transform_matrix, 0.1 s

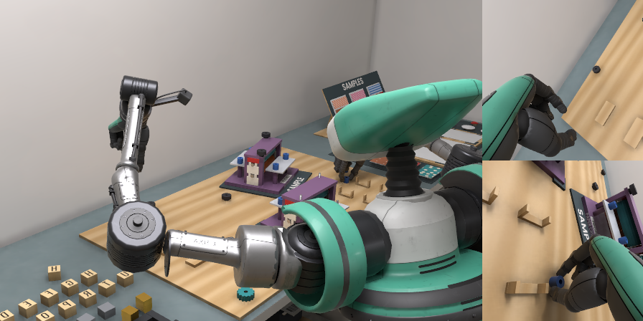R 687 -336 846, 25 -2 -97, 7 100 0, 6, tips 15 31 125, 16 60 126, 6 44 74, -10 40 66, -21 39 59. L 571 360 1052, 0 0 -100, -100 9 0, 15, tips 15 -26 124, 15 -68 126, 7 -44 74, -10 -40 66, -22 -39 60. Base. Camera -663 769 1566, 82 -45 -37, -47 -88 2
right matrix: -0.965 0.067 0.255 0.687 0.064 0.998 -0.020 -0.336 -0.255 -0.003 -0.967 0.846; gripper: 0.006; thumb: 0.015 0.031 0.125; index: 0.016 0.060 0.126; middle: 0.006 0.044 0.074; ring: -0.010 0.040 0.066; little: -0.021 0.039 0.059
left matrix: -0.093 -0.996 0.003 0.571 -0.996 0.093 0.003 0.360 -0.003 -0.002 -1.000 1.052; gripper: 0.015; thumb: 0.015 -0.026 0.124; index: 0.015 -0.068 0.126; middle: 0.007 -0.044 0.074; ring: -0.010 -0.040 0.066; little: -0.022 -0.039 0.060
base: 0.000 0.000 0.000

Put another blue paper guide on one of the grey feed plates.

right matrix: -0.965 0.067 0.254 0.687 0.063 0.998 -0.020 -0.336 -0.255 -0.003 -0.967 0.846; gripper: 0.000; thumb: 0.016 0.043 0.121; index: 0.018 0.048 0.122; middle: 0.006 0.044 0.071; ring: -0.010 0.040 0.063; little: -0.021 0.039 0.056
left matrix: -0.093 -0.996 0.002 0.571 -0.996 0.093 0.003 0.360 -0.003 -0.002 -1.000 1.052; index: 0.015 -0.068 0.125; middle: 0.007 -0.044 0.073; little: -0.021 -0.039 0.059
